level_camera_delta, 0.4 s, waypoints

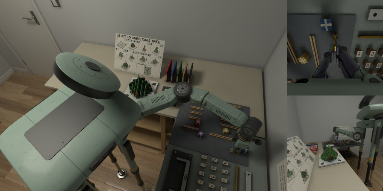R 429 1040 429, 0 100 0, -34 0 -94, 3. Base. Camera 1097, -7 77 63, 100 9 0

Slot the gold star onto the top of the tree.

R478457521500501500497 B500500500
